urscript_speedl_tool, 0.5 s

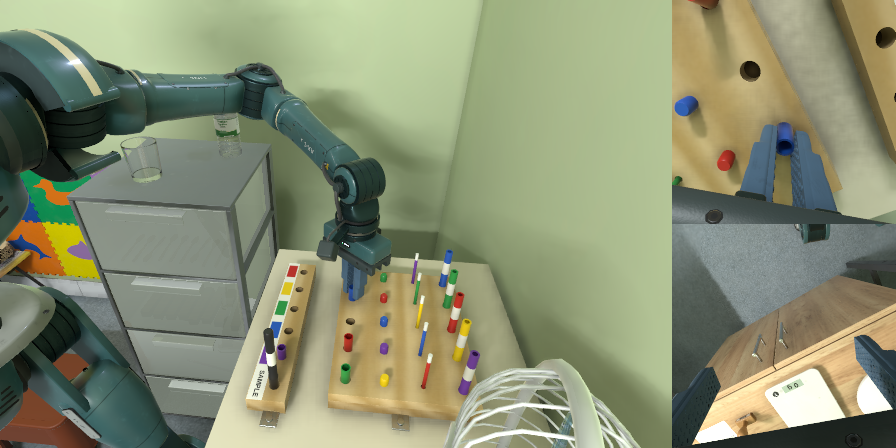R -314 171 -75, 0 100 0, 38 0 92, 110. L 39 461 506, 0 100 -1, -70 1 72, 13. Base. Camera 483, 1 54 84, 100 -2 0

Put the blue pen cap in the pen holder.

speedl(in_tool([0.000, 0.000, 0.000, 0.00, 0.00, 0.00]), a=5) # right
rq_move(0) # right
speedl(in_tool([0.026, 0.005, -0.060, 0.00, 0.00, 0.00]), a=5) # left
rq_move(255) # left
set_base([0.000, 0.000, 0.000])
